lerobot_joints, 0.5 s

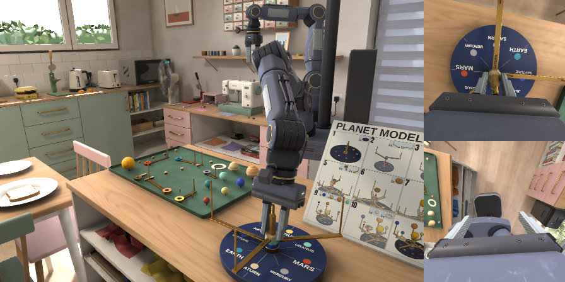R joints -19 6 15 91 -18 94 34, 353 -131 1247, 0 0 -100, 0 -100 0, 110. L joints 89 45 -27 59 36 53 -43, -42 801 905, 5 20 -98, 98 -21 0, 29. Torso joints 577. Base. Camera -216 1416 1317, 45 -85 -29, -89 -46 -3
{"right_j1.pos": -18.8, "right_j2.pos": 6.1, "right_j3.pos": 14.6, "right_j4.pos": 91.0, "right_j5.pos": -18.2, "right_j6.pos": 94.3, "right_j7.pos": 33.8, "right_grip.pos": 100, "left_j1.pos": 89.1, "left_j2.pos": 44.5, "left_j3.pos": -26.8, "left_j4.pos": 59.3, "left_j5.pos": 36.4, "left_j6.pos": 52.5, "left_j7.pos": -42.5, "left_grip.pos": 26, "t1.pos": 577.0, "forward.pos": 0.0, "left.pos": 0.0, "turn_left.pos": 0.0}

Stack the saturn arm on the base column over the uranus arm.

{"right_j1.pos": -18.8, "right_j2.pos": 6.1, "right_j3.pos": 14.6, "right_j4.pos": 91.0, "right_j5.pos": -18.2, "right_j6.pos": 94.3, "right_j7.pos": 33.8, "right_grip.pos": 100, "left_j1.pos": 89.1, "left_j2.pos": 44.7, "left_j3.pos": -26.8, "left_j4.pos": 59.3, "left_j5.pos": 36.5, "left_j6.pos": 52.4, "left_j7.pos": -42.6, "left_grip.pos": 35, "t1.pos": 576.8, "forward.pos": -0.1, "left.pos": -0.1, "turn_left.pos": 0.0}
